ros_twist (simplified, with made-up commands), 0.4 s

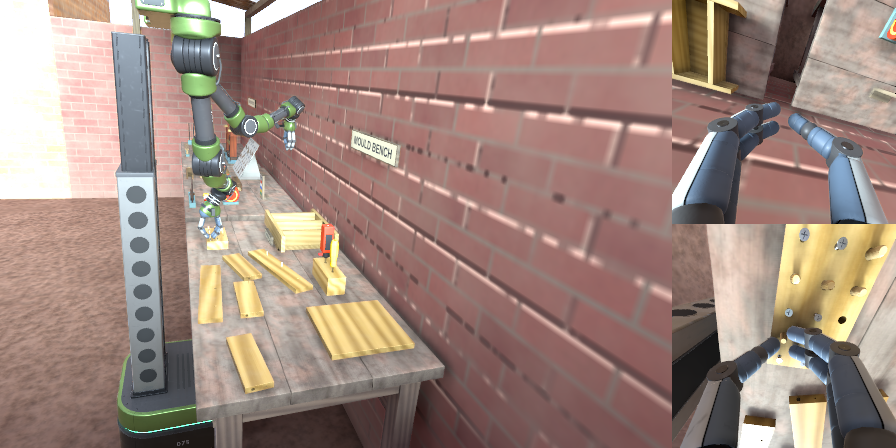R 145 182 56, 0 0 -100, 97 25 0, 8, tips 0 -13 146, 12 12 147, -12 12 147. L 586 594 390, 0 -1 -100, -18 98 -1, 9, tips 0 13 145, 12 -12 147, -12 -12 146. Base. Camera 13 -1671 745, 35 88 -31, 94 -34 8

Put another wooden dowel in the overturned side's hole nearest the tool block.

right_twist: {linear: {x: -0.001, y: -0.001, z: -0.001}, angular: {x: 0.00, y: 0.00, z: 0.00}}
right_gripper: {position: 0.000}
right_thumb: {thumb_x: 0.000, thumb_y: 0.013, thumb_z: 0.000}
right_index: {index_x: 0.000, index_y: -0.016, index_z: 0.000}
right_middle: {middle_x: 0.000, middle_y: -0.013, middle_z: 0.000}
left_twist: {linear: {x: 0.000, y: 0.000, z: 0.000}, angular: {x: 0.00, y: 0.00, z: 0.00}}
left_gripper: {position: 0.009}
left_thumb: {thumb_x: 0.000, thumb_y: 0.000, thumb_z: 0.000}
left_index: {index_x: 0.000, index_y: 0.000, index_z: 0.000}
left_middle: {middle_x: 0.000, middle_y: 0.000, middle_z: 0.000}
cmd_vel: {linear: {x: 0.000, y: 0.000}, angular: {z: 0.000}}
